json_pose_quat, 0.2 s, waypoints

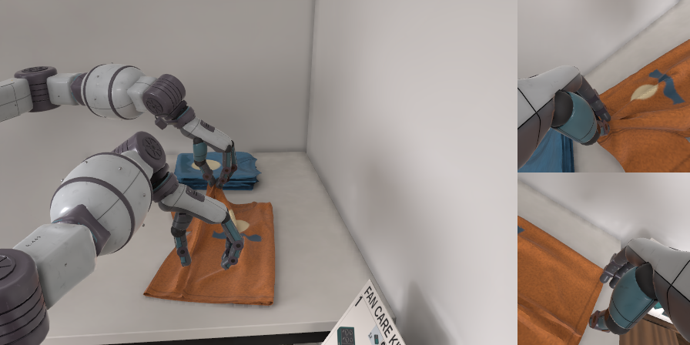R 782 -89 97, 5 -1 -100, 99 -15 6, 59, tips 21 16 154, 30 96 155, 6 96 154. L 831 302 92, 5 0 -100, -99 13 -5, 0, tips 19 -52 151, 28 -69 154, 6 -68 153. Base. Camera 701 -1262 775, 14 91 -39, 99 -14 3
{"right": {"position": [0.782, -0.089, 0.097], "rotation": [0.022, 0.757, 0.653, 0.017], "gripper": 0.059, "thumb": [0.021, 0.016, 0.154], "index": [0.030, 0.096, 0.155], "middle": [0.006, 0.096, 0.154]}, "left": {"position": [0.831, 0.302, 0.092], "rotation": [0.018, -0.658, 0.753, -0.017], "gripper": 0.000, "thumb": [0.019, -0.052, 0.151], "index": [0.028, -0.069, 0.154], "middle": [0.006, -0.068, 0.153]}, "base": [0.000, 0.000, 0.000]}

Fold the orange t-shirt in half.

{"right": {"position": [0.779, -0.087, 0.092], "rotation": [0.021, 0.757, 0.653, 0.013], "gripper": 0.066, "thumb": [0.022, 0.014, 0.153], "index": [0.030, 0.102, 0.154], "middle": [0.006, 0.101, 0.154]}, "left": {"position": [0.825, 0.302, 0.086], "rotation": [0.015, -0.658, 0.753, -0.016], "thumb": [0.025, -0.077, 0.140], "index": [0.029, -0.048, 0.145], "middle": [0.007, -0.059, 0.149]}}
